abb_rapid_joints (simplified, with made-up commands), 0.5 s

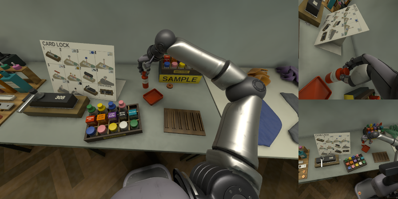R joints 107 48 94 97 -89 -70 20, 544 -87 172, 1 0 -100, 85 53 1, 15, tips 13 25 104, 20 52 106, 5 53 105, -8 35 48. Torso joints 628. Base. Head -13 52. Camera 125 -18 494, 60 -13 -78, -22 -98 0
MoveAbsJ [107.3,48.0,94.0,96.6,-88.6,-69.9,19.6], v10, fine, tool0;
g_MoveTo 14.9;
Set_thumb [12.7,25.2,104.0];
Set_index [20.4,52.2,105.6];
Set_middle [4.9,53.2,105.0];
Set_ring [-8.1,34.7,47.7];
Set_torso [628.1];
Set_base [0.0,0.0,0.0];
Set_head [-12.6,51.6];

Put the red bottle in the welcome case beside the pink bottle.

MoveAbsJ [108.9,46.8,96.4,114.7,-85.0,-69.0,26.0], v300, fine, tool0;
g_MoveTo 0.4;
Set_thumb [14.6,43.0,97.8];
Set_index [18.5,41.7,102.0];
Set_middle [5.3,44.8,101.6];
Set_ring [-9.1,35.7,46.6];
Set_base [0.1,0.1,0.0];
